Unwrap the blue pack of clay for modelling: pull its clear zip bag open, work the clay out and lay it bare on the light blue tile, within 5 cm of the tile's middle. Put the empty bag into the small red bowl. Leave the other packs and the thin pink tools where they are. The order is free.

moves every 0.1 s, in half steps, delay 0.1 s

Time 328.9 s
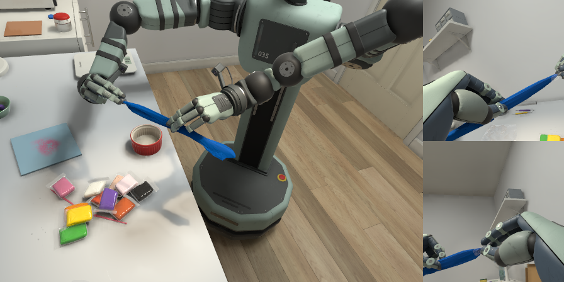C544 R462592368580501439463422450000t512535604i520544605m505544605r491536547e449589463 L491594353422559481530562572000t515465604i519457605m505461605r492464547e596540380

hold
hold
Rt502515494i498493497m499494497
Rt502517493i498492497m499493496
Rt503518492i498491496
Rm500493496
Ri497491496
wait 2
R485494511
R474492519
R478494516
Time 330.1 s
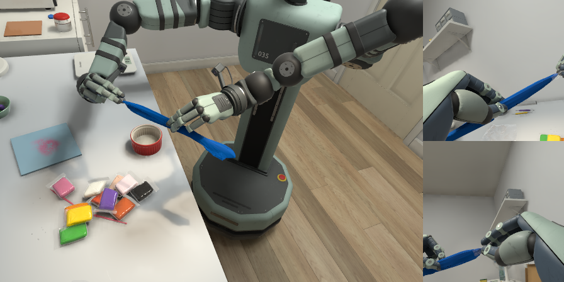C544 R460591369580501440463422449000t512535603i520544605m505543604r491536547e448589464 L492594353422559481529562572000t515465604i519457605m505461605r492464547e596540380

Rt502513494
hold
hold
hold
hold
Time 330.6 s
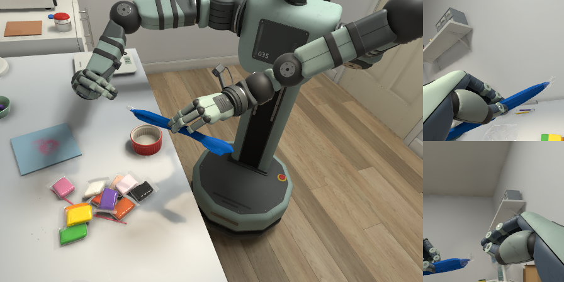C544 R458591370579501439463422450000t513540602i519543605m505542603r491536547e448589465 L492594353422560480529562572000t515465604i519458605m505460605r492464547e596540380

hold
Rt501505498i499495498m500498499r500501498
Rt500497501i501500500m500502501r500501499
Rr501500501
Rm499502501r501499503
Rr500498504
hold
Ri499499500r500499502
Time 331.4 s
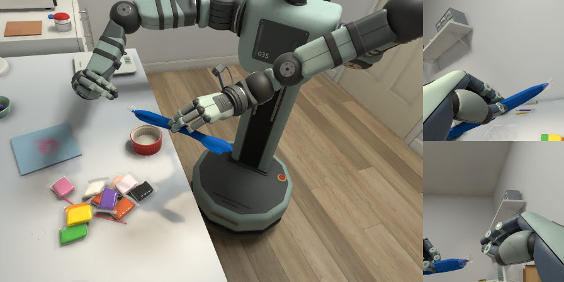C544 R458591370579501439463422450000t513537603i521544605m504544604r491535549e448589465 L492594353422560480530563572000t515465604i519458605m505460605r492464547e596540380

hold
Ri499498499m501499499
Rm501499500
hold
Rt500501500
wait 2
R508500499i499499500
R514502495t500496501i500504501m500504500r500500502
R515504493t500488502i501511501m500511501r500499504
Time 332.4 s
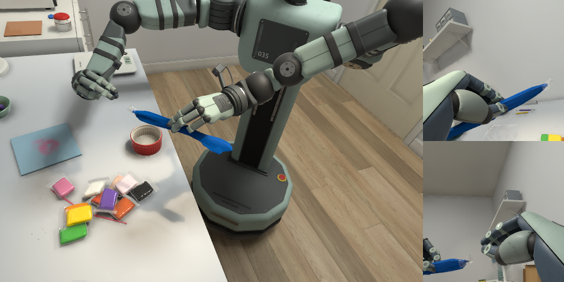C544 R459591370579501439463422450000t513537603i520544605m505544605r492535550e448589464 L492594353422560480530563572000t515465604i519458605m505460605r492464547e596540380

R516504494t500484501i501513500m500514500r500499505
R516504494t500486500i500512499m500512500
R516504494t500492500i499507500
R515504493
R516504492
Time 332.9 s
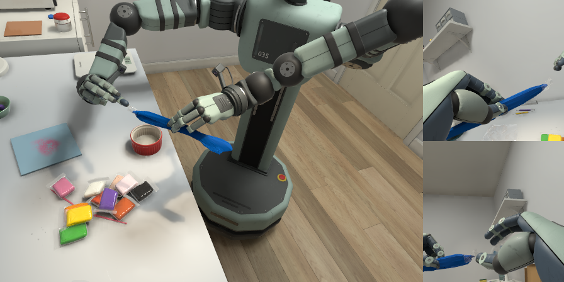C544 R462593368579501439463422450026t512520604i520558605m505559605r492534556e449590462 L492594353422560480529563572000t515465604i519458605m505460605r492464547e596540380

R521504491
R527502487
R528500485
R528500485
R528500485
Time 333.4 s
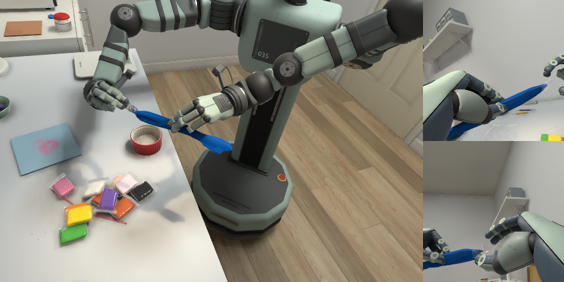C544 R467594364579501439463422450027t513519605i520559606m505559605r492534556e450590459 L492594353422560480529563572000t515465604i519458605m505460605r492464547e596540380

R528500485
R517500493
R508498499
hold
hold
R506498499t500506500i500495500m500497501
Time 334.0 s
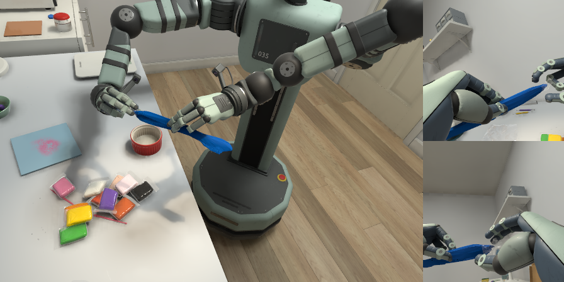C544 R471595362579501439463422450027t513519605i520559606m505559605r492534556e450590457 L492594353422560480530563572000t515465604i519458605m505460605r492464547e596540380

R508496499t500507500i500494500m500495501
Ri500494500m500495500
R504498501t500503499i500498499m500498499
Rt501508498i500495499m500496498r500500499
Rt500501500i500499500m500498500r500501500
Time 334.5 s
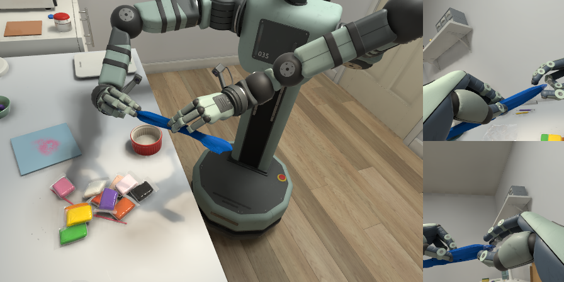C544 R472595361579501439463422450013t513527604i520552605m505554605r492534555e451590457 L492594353422560480529563572000t515465604i519458605m505460605r492464547e596540380

Rr500501500
Rt499499501i500499501m500499501r500500501
Rt500504500i500495500m500496500
Rt500505500i500494500m500495500
Rt500506500i500493500m500495500
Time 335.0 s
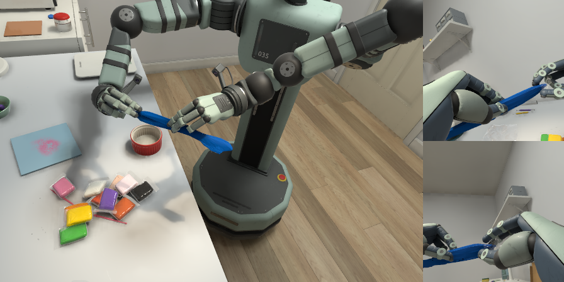C544 R472595361579501439463422450006t513530605i520548606m505550605r492534556e451590457 L492594353422560480529563572000t515465604i519458605m505460605r492464547e596540380

Rt500505500i500494500m500495500
Rt500507499i500492498m500495500
Rt500508499i500492497m500494499
Rt500504499i499493498m500493499
Rm500492499
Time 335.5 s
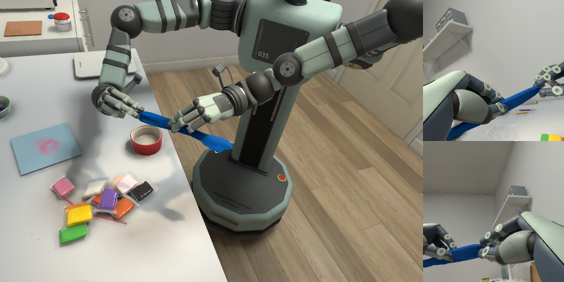C544 R472595361579501439463422450002t512529606i522542605m506546607r492534556e451590457 L492594353422560480529563572000t515465604i519458605m505460605r492464547e596540380

Rt501509498i498498499m499496498
Rt501515497i498497499m499494497r500500498
Rt501519495i498495498m499493495
Rm499492496r500500497
hold
